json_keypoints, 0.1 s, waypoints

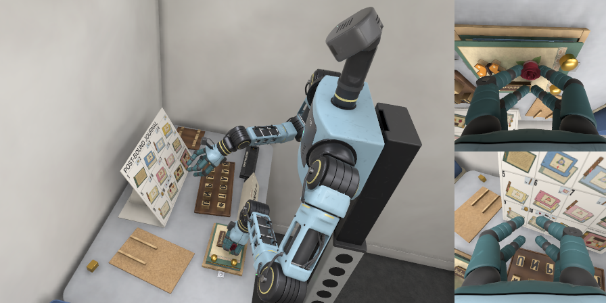R 483 -82 197, 71 27 -65, 36 -93 0, 16, tips 19 -16 131, 19 16 131, -19 16 131, -19 -16 131. L 286 121 51, 30 0 -95, -1 100 0, 19, tips 18 18 131, 19 -17 130, -19 -9 128, -19 9 128. Base. Camera 254 830 1083, 9 -76 -64, -98 -19 9
{"right": {"points": [397.1, -114.4, 274.8, 476.0, -65.1, 196.9, 489.0, -99.2, 197.0], "thumb": [18.6, -16.3, 131.1], "index": [18.6, 16.3, 131.3], "middle": [-18.6, 16.2, 130.8], "ring": [-18.6, -16.3, 131.3]}, "left": {"points": [250.6, 121.6, 165.2, 286.2, 141.1, 50.6, 286.7, 101.8, 50.7], "thumb": [18.1, 18.4, 130.6], "index": [18.6, -17.2, 130.5], "middle": [-18.6, -9.0, 127.9], "ring": [-18.6, 8.7, 128.1]}, "base": [0.0, 0.0, 0.000]}

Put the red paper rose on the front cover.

{"right": {"points": [397.2, -115.3, 275.7, 475.7, -65.6, 197.7, 488.7, -99.6, 197.5], "thumb": [18.6, -16.5, 131.2], "index": [18.6, 17.0, 131.4], "middle": [-18.6, 16.3, 131.6]}, "left": {"points": [250.3, 120.7, 165.1, 286.0, 149.4, 50.7, 286.8, 93.5, 50.6], "thumb": [18.1, 26.8, 130.9], "index": [18.6, -26.5, 130.7], "middle": [-18.6, -21.5, 130.4], "ring": [-18.6, 22.2, 130.6]}, "base": [0.9, -0.6, 0.001]}
